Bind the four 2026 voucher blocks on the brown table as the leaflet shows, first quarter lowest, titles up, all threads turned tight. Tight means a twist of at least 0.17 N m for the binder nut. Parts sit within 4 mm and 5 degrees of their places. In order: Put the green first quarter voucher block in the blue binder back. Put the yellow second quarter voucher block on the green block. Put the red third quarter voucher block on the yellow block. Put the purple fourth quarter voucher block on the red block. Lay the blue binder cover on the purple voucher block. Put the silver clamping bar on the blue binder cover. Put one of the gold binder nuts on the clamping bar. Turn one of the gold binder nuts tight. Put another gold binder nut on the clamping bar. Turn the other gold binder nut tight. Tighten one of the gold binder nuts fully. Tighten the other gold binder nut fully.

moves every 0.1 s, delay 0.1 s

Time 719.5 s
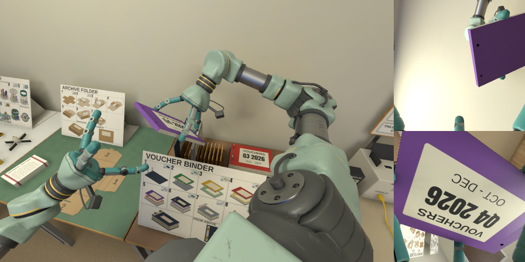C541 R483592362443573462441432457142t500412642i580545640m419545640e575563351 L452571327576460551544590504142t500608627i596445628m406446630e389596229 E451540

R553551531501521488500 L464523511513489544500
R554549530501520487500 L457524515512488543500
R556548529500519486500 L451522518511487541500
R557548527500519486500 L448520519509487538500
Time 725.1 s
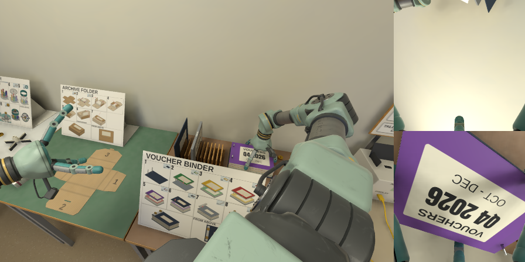C540 R572669399499600502403499524142t500411642i582547639m417547638e585564344 L422587338570518569454585525142t500608627i596445628m406446630e377568227 E451540

Rt500491494i506504496m495504496
Rt500491495i506504496m495504496
Rt500493496i503502498m497502498
hold
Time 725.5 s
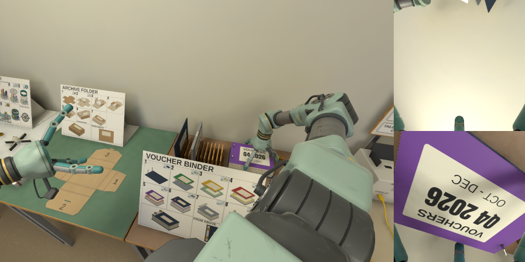C541 R572669398499600502403499524142t500402636i587551635m413551634e585564344 L422587338570518569454585525142t500608627i596445628m406446630e377568227 E451540

Rt500498499
R501492498t500499499
R501483498
R500469498
R500457498
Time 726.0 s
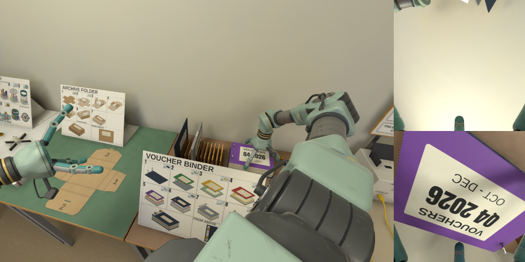C541 R573668398499600502403499524142t500399634i587550635m412551634e586563344 L422587338570518569454585525142t500608627i596445628m406446630e377568227 E451540

R499448498499500500500i501500499
R500444498
R499447499499500500500e506468493
R500454498e504474495
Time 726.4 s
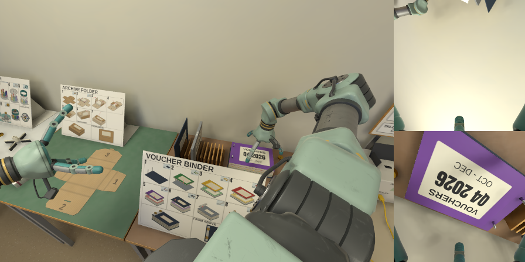C540 R572653398500600501403499524142t500399634i587550634m412551634e587550344 L422587338570518569454585525142t500608627i596445628m406446630e377568227 E451540

R499467498e504485495
R500480498e501492498
R500491498
hold
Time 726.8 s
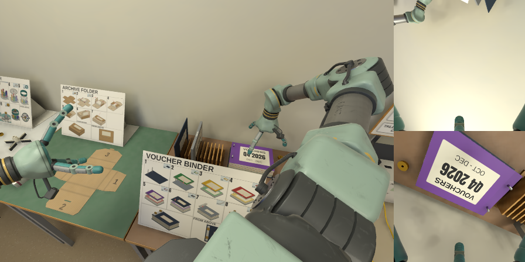C540 R572641399500600501403500524142t500399634i588550634m412551634e589541342 L422586339570518569454585525142t500608627i596445628m406446630e378568227 E451540

hold
R487492500500496500500t500504503i496498503m503498502
R472486502500491500500t500512509i489494509m510494508
R452479504500485500500
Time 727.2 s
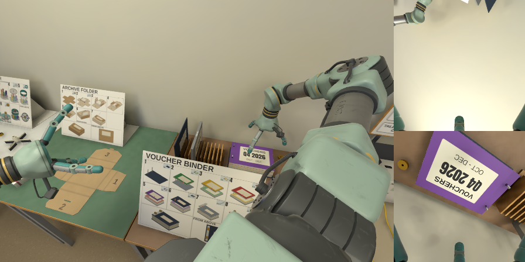C541 R570639399500600501402499522142t500401635i586550635m414550635e589541341 L422586338570518569454585525142t500608627i596445628m406446630e377568227 E451540

R438476506500480500500t500511507i490494508m511494508
R428475507500476500500t500510505i489494506m511494507
R425476508500475500500t500509504i489494504m510494505
R427480507500476500500t500507503i490494503m509495503
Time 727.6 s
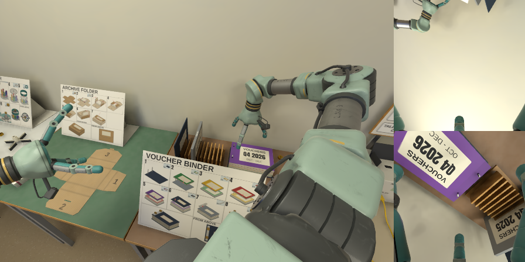C540 R550632401500600500400500499142t500416645i573542645m426542645e587546344 L422586339570518569454585525142t500608627i596445628m406446630e378568227 E451540

R429483507500477500500t500505501i490494501m509495501
R426485507500477500500t500505500i489493500m511494500
R420486508501475500500t500506500i490494500m510494500
R415489508501473500500t500510500i490494500m510494500e429519528
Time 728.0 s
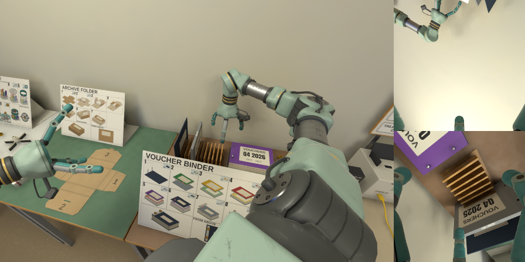C541 R527628404500600499404499473127t500424647i559534647m439535647e576569350 L422586338570518569454585525142t500608627i596445628m406446630e377568227 E451540

R414492508501472500500t500509500i489494500m510494500e426505527
R415496509501472500500t500509500i489494500m510494500e425495524
R418499509501473500500t500508500i490494500m510494500e423491520
R426502508501476500500t500508500i489494500m510494500e426492514
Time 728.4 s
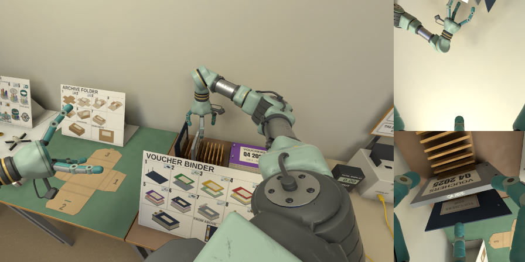C541 R499626407500600499417499444102t500435647i547527647m451528647e554573358 L422587338570518569454585525142t500608627i596445628m406446630e378568227 E451540

R438503507501480500500t500509500i489494500m510494500
R456503504501486500500t500509500i490494500m510494500
R475502501501492500500t500510500i490494500m510494500
Rt500510500i490494500m510494500
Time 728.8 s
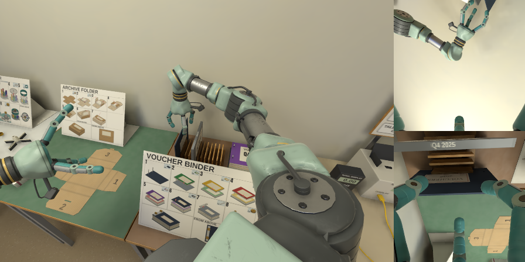C541 R480628409500600499431500427076t500446647i535520647m462522647e534571361 L423587338570518569454585525142t500608627i596445628m406446630e378568227 E451540

Rt500510500i489494500m511494500
Rt500512500i489494500m511494500
Rt500512500i489494500m511494500
Rt500513500i495497500m510494500
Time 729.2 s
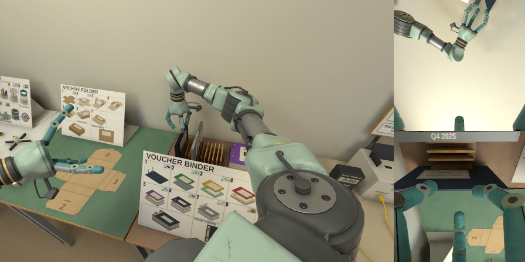C541 R478628410500600500432500426049t500459647i523513647m475515647e531571362 L423587338570518569454585525142t500608627i596445628m406446630e378568227 E451540

Rt500513500i495497500m505497500
Rt500513500m504497500
Rt500505499i498499499m502499499
Rt500508496i488493494m513493494
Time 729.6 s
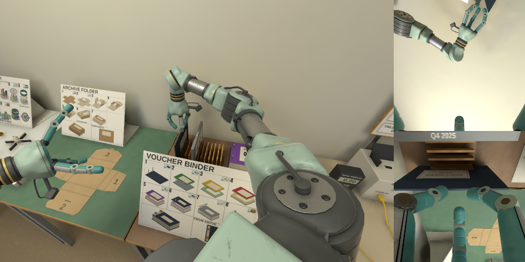C541 R478628410500600500432500426028t500475647i517510647m482510647e531571361 L422587338570518569454585525142t500608627i596445628m406446630e378568227 E451540

Rt500503500i499500500m501500500
Rt500505499i496497498m504498498
Rt500511495i488493493m511493493
Rt500501501i504502502m497502502
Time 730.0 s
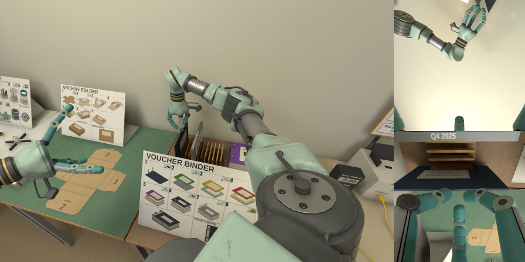C541 R478628410500600500432500426017t500480646i512507645m487508645e531571361 L422587338570518569454585525142t500608627i596445628m406446630e378568227 E451540

Rt500503499i496498499m504498499
Rt500495504i510506505m491505505
hold
hold
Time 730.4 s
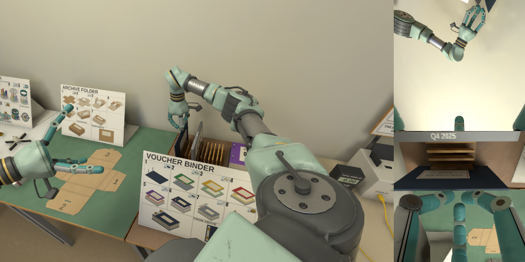C541 R478628410500600500432500426014t500483646i512507645m488507645e531571361 L422587338570518569454585525142t500608627i596445628m406446630e378568227 E451540

R501507497m497502501
R501516497500499501500
R501524496
R501524497
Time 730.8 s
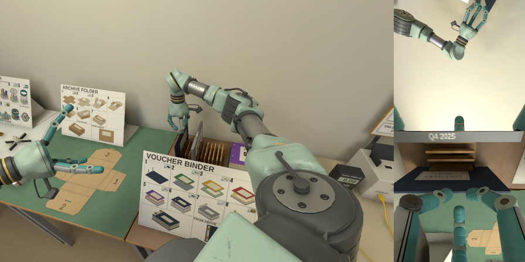C541 R478632409500600500433500426022t500481647i517510647m484509647e531572361 L422587338570518569454585525142t500608627i596445628m406446630e378568227 E451540

R501521497500500500500
R501517498
R500510498
hold
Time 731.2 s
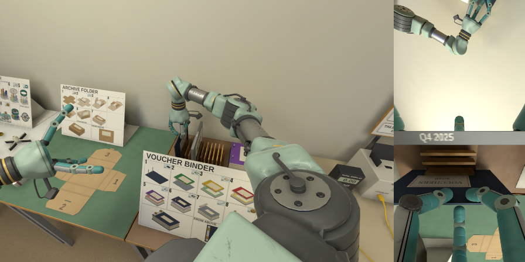C541 R479639409500600500433500426022t500481647i517510647m484509647e530576360 L422587338570518569454585525142t500608627i596445628m406446630e378568227 E451540

hold
hold
Rt500506500i495497500m508496501
Rm515491492
Rm516491491
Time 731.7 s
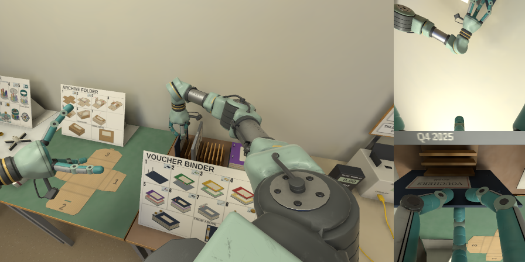C541 R478640409500600500433500426017t500483647i515509647m486508647e530577360 L422587338570518569454585525142t500608627i596445628m406446630e378568227 E451540

Rm514492491
Rt500502499i497499499m515491489
Rt500504498i495500499
Rt500505497i494500498
R501498498t500507496i493500498
Rt500508496i492501498
Rt500509496i491501497
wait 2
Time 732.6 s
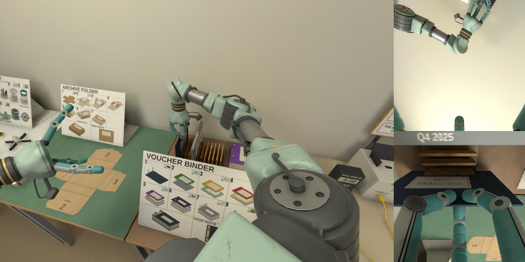C541 R479640409500600500433500426008t500486646i512507647m493504643e530577360 L422587338570518569454585525142t500608627i596445628m406446630e378568227 E451540

hold
R500487498
R500475498
R500458498
R501447498 L501498498
R501440498
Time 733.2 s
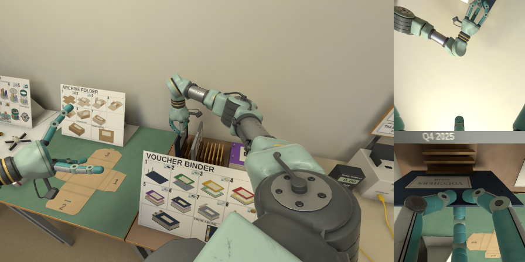C541 R478634409500600500433500426008t500486646i512507647m493504643e531574361 L422587338570518569454585525142t500608627i596445628m406446630e378568227 E451540

R501441498
R500451498
R501464498t500500501i499500499
R500478498t500499501
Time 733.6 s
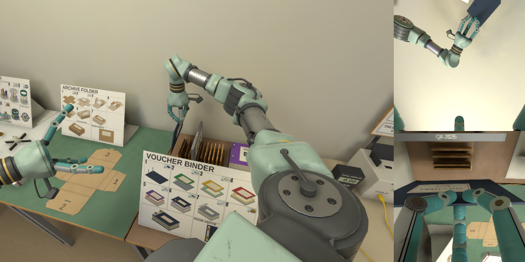C541 R479616409500600500433500426007t500487646i512507647m494504643e532564363 L423586338570518569454585525142t500608627i596445628m406446630e378568227 E451540

Rt500500501i498501499
Rt500502499i494503498
Rt500504498i491505498
Rt500506497i489507498
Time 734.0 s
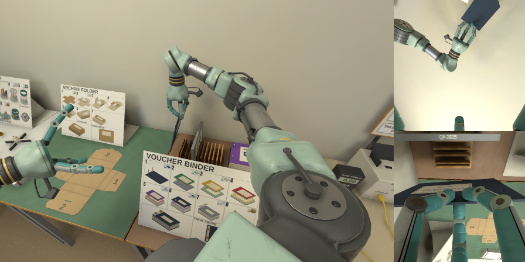C541 R479611409500600500433500426008t500484648i515505647m495503642e532561363 L423587338570518569454585525142t500608627i596445628m406446630e378568227 E451540

hold
hold
Rt500501499i498500499
R500498497t500502499
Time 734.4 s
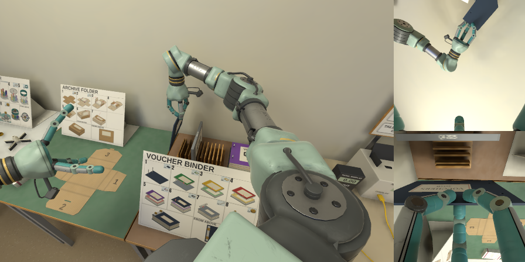C541 R479611409500600500433500426008t500486647i513507647m494504642e532561363 L423587338570518569454585525142t500608627i596445628m406446630e378568227 E451540

Rt500503498i497500498
R501498497t500505498i493502498
Rt500507497i490505497
Rt500508497i488506497
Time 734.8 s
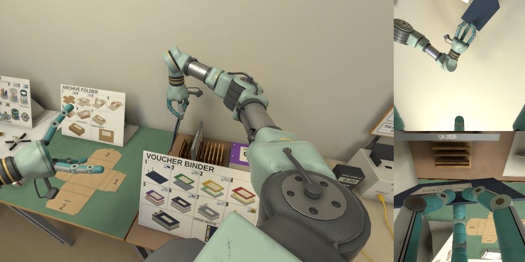C541 R478611409500600500433500426008t500485647i515505647m495503642e532562363 L423587338570518569454585525142t500608627i596445628m406446630e378568227 E451540

hold
hold
R500489497
R499479497e494486501
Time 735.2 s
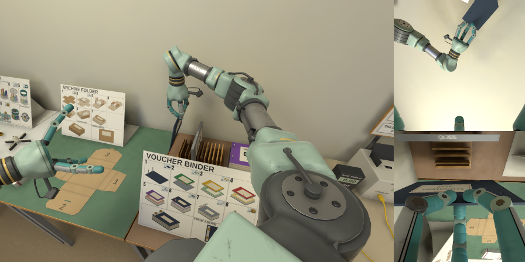C541 R479611409500600500433500426007t500487647i513507647m494504642e532562363 L423587338570518569454585525142t500608627i596445628m406446630e378568227 E451540

R499465496500499500500e494477501
R497455494500498500500e492471502
R491444485500493500500e492463500 Le502502503
R483437475500488500500e489460498
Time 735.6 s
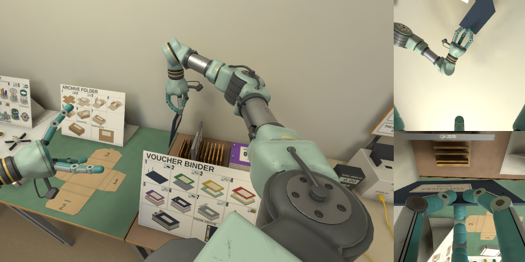C541 R478603408500600499433499425007t500487647i513507647m494504642e532556363 L423586338570518569454585525142t500608627i596445628m406446630e378568227 E451540

R475436464501482500500e487459497
R470439457500479500500e483457495
R467444451500477500500
R465448448500475500500
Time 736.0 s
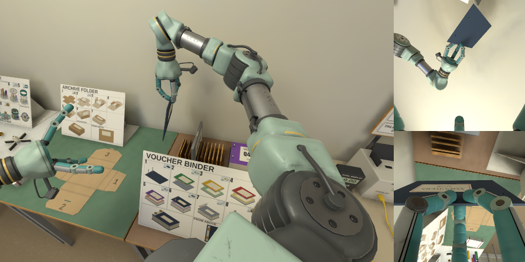C541 R471583399500600500447500415007t500487647i513507647m494504642e530542363 L423586338570518569454585525142t500608627i596445628m406446630e378568227 E451540

R462456444500473500500
R459463441500471500500
R457474438500469500500
R455484436500469500500
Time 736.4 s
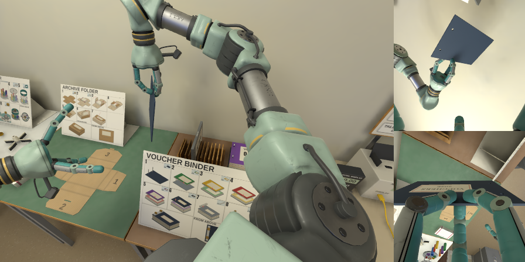C541 R459568382500600500474500403007t500487647i513507647m494504642e523531360 L423586339570518569454585525142t500608627i596445628m406446630e378568227 E451540

R456497437500469500500
R459507441500471500500
R466515450499476500500
R474517461499481500500
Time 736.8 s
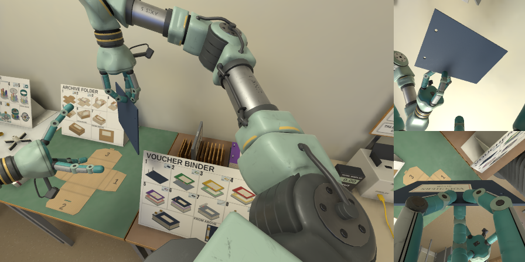C540 R445566363500600500509500400007t500487647i513507647m494504642e512528358 L423586339570518569454585525142t500608627i596445628m406446630e378568227 E451540

R485513475499488501500
R493506487500494501500
R499501495
hold
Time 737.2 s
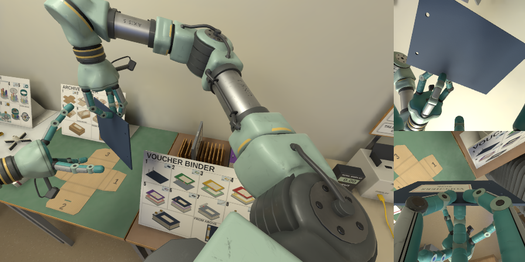C540 R438571353500600500526500403007t500487647i513507647m494504642e506531357 L423586339570518569454585525142t500608627i596445628m406446630e379568227 E451540

hold
hold
hold
hold
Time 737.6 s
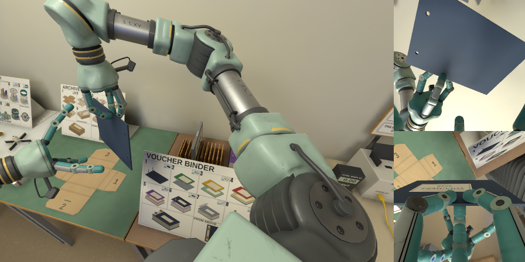C540 R438571353500600500526500403007t500487647i513507647m494504642e506531357 L423586339570518569454585525142t500608627i596445628m406446630e378568227 E451540

R501499499
hold
hold
hold
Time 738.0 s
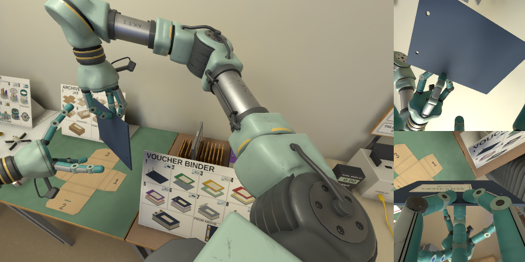C540 R438571353500600500526500403007t500487647i513507647m494504642e506532357 L423586339570518569454585525142t500608627i596445628m406446630e378568227 E451540

L510500505499499499500
L519501512498498498500
L529503519498497498500
L532503523498497498500
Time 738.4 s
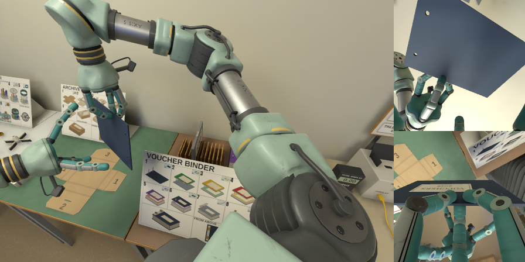C540 R438571353500600500526500403007t500487647i513507647m494504642e506532357 L426587341570518570455586523142t500608627i596445628m406446630e379568229 E451540

L530504523
L527504522499498499500
L523504520
L520503518
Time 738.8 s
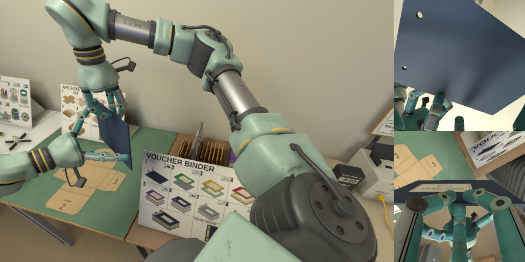C541 R438571353500600500526500403007t500487647i513507647m494504642e506532357 L435589349568518571456587521142t500608627i596445628m406446630e383569237 E451540

L514502511
L507500505
R500498498 L503499500500500500500
hold
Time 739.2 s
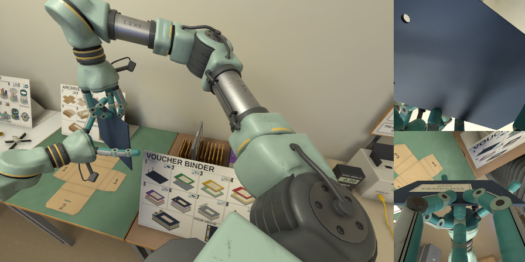C541 R438571353500600500526500403007t500487647i513507647m494504642e506532357 L439590353568518571456587520142t500608627i596445628m406446630e387570242 E451540

hold
Lt500495504i496503503m504503503
Lt500487511i488507509m511507509
Lm511507509
Lt500489509i489506508m502501501
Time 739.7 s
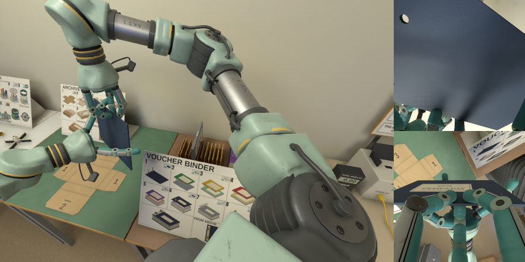C541 R438571353500600500526500403007t500487647i512507647m494504642e506532357 L440590354568518571456587520142t500601634i589449633m411449634e387570242 E451540

Lt500500499i500499500m501501501
Lt500498500i498501502m506504505
Lt500497500i497502502m511508508
Rt500500499i499499500 Li495503503m510507507
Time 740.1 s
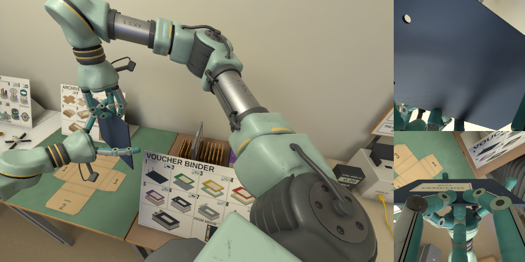C541 R438571353500600500526500403007t500487647i513507647m494504642e506531357 L440590353568518571456587520142t500600634i587450635m411448634e387570242 E451540

Ri498499499 Lt500496503
Ri497499499 Li496501502m507506505
Rt500503499i494501499 Lt499495503
Rt500505498i492503498 Li498500501
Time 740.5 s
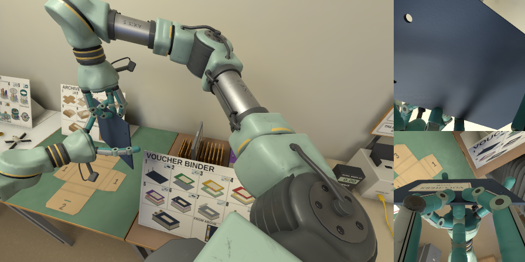C541 R438571353500600500526500403008t500484647i513505647m495502642e506532357 L439590354568518571456587520142t500599634i585451636m413450635e387570242 E451540

Rt500508498i491504498
Rt500504499i496502499m507496496
Rt500499500i501499500m500499500
Rt500497500i502500500m499500500 Lt499495503i499501501m508507506
Rt500496500i503501500m498501500
Rt500496499i504503499m497502499
Rt500492499i507506499m492505501
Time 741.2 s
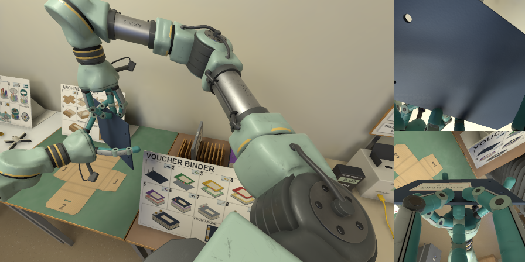C541 R438571353500600500526500403012t500482648i515505647m493504643e506532357 L439590353568518571456587520142t500599634i586451636m413450635e387570242 E451540

Rt500483499i513510500m483510503
Rt500476499i518513500m476514504
Rt500476500i522514500m473516503
Rt500476500i523514500m473516502
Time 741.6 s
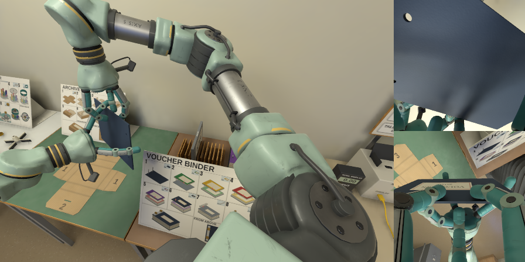C541 R438571353500600500526500403044t500466647i527514647m478512645e506531357 L440590353568518571456587520142t500599634i586451636m414450635e387570242 E451540

Rt500471499i524514500m473516500 Lt499495503i499500500
Rt500463496i524515499m474515499
Rt500465495i523514499m476514499
Rt500480496i524514494m475514494 Lt499495504i499500501m507508506
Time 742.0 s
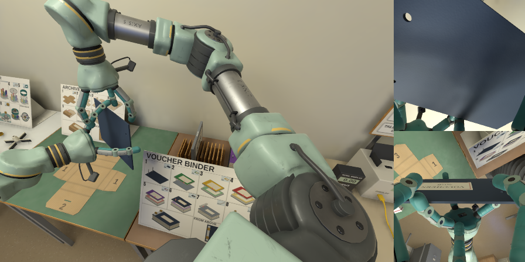C541 R438571353500600500526500403114t500430646i555531647m446531647e506531357 L440590353568518571456587520142t500599634i586451635m414450635e387570242 E451540

Rt500484492i524514488m476514488
Rt500481485i525515483m475515483
Rt500485488i520511486m481512486
Rt500489490i512507491m488507491 Lt499493503i500501500m505508505
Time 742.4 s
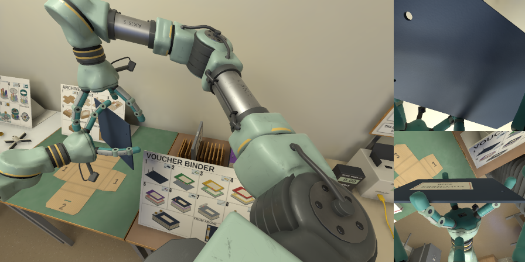C541 R438571353500600500526500403142t500402637i584548638m416548638e506532357 L440590353568518571456587520142t500600634i586450635m414450636e387570242 E451540

hold
hold
R500491498
R500479498
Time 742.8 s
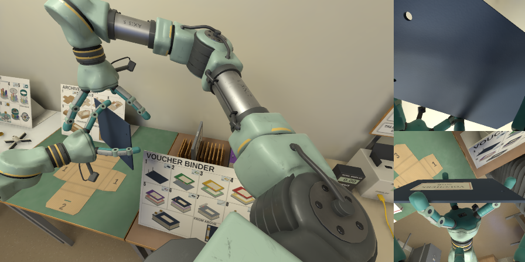C541 R438571353500600500526500403142t500391627i595555629m405555629e506532357 L440590353568518571456587520142t500599634i587451635m414450636e387570242 E451540

R503467506499501500500
R509462519497501501500 Lt499494504
R517470537495503502500 L505493495499501497500
R524485552493504503500 L515486491498504491500
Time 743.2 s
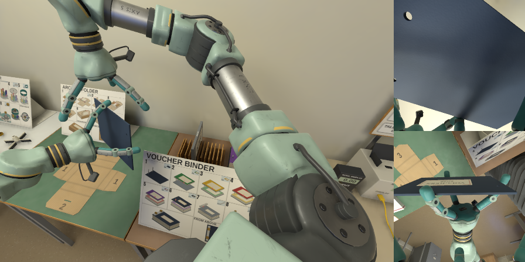C540 R439563355500600499525499403142t500391627i595555629m405555629e506526356 L440590353568518571456587520142t500599634i587451635m414450636e387570242 E451540

R529499558490507504500 L528475484496507482500
R533507558488509505500 L540464478494511474500
R536509551485512505500 L545455472492513466500
R539509541482514506500 L546450469490514461500t499493504i500499500m505507504
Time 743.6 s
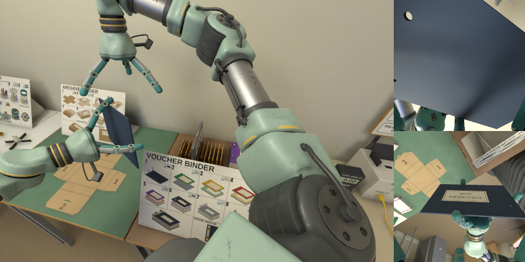C541 R447560373495599488519489402142t500391627i595555629m405555629e513525357 L447583350574509566471594519142t500600634i587451635m414450636e387572242 E451540

R541507525479518507500 L541450469489514457500
R541504506475523508500e533528512 L533451472489514455500
R538500483472527509500e549538513 L524457477489512454500t499494504i493504505m504506504
R533495462469529509500 L515463483488511453500
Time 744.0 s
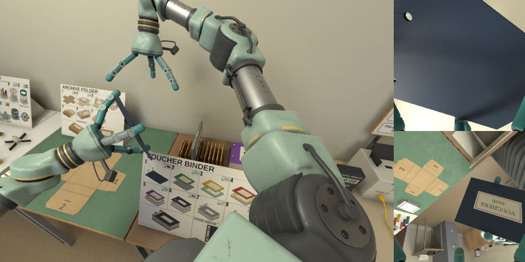C541 R459563383484593468502468405142t500391627i595555629m405555629e522530360 L461567340581480555519598508142t500599634i587450635m414450635e390581241 E451540

R528491445470529508500 L506473489487508454500t499494504i496502503m504507504
R522487434472527507500 L498483494487506455500t499494504i499500501m506507505
R516485432477523505500 L492494498487504459500t499494504
R510486438482517504500 L489502501489503466500t499494504i499501501m506506505
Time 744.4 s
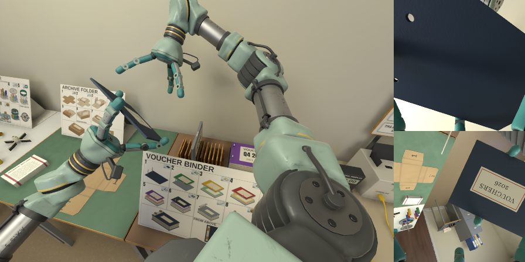C541 R468561369462576448479438424142t500391627i595555629m405555629e542546362 L463556336568448552565575491142t500600634i584451637m412451635e399599240 E451540

R505489453487511503500 L490505502491502475500t499494504
Lt498494504i499502501
R499497487 Lt498494504
Lt498494504
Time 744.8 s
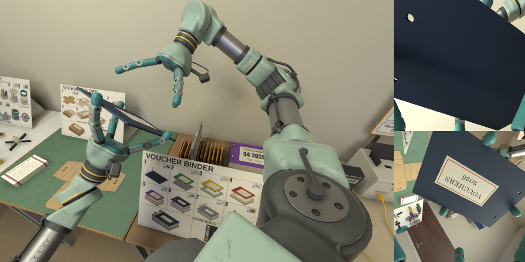C540 R470558353450566444470426440142t500391627i595555629m405555629e554555361 L460557338550435557585549481142t500600635i585451637m412450635e408611239 E451540

Lt498493504
Lt498493504
R501498497 Lt498494504
L501498498t498494503
